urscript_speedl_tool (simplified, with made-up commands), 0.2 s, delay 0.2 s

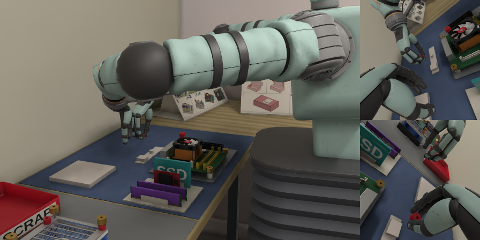R -116 363 1114, -1 100 0, -61 -1 -79, 11, tips 12 26 105, 20 49 106, 5 51 105. L -142 319 962, 0 100 0, 6 0 -100, 28, tips 13 -19 105, 20 -60 106, 6 -59 105. Base. Camera 449, 0 27 96, 100 0 0

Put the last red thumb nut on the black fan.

right: speedl(in_tool([0.217, 0.009, -0.051, -0.02, 0.01, -1.10]), a=5)
right: rq_move(255)
right: set_thumb([0.000, 0.000, 0.000])
right: set_index([0.000, 0.000, 0.000])
right: set_middle([0.000, 0.000, 0.000])
left: speedl(in_tool([0.000, 0.000, 0.000, 0.00, 0.00, 0.00]), a=5)
left: rq_move(166)
left: set_thumb([0.000, 0.000, 0.000])
left: set_index([0.000, 0.000, 0.000])
left: set_middle([0.000, 0.000, 0.000])
set_base([0.000, 0.000, 0.00])
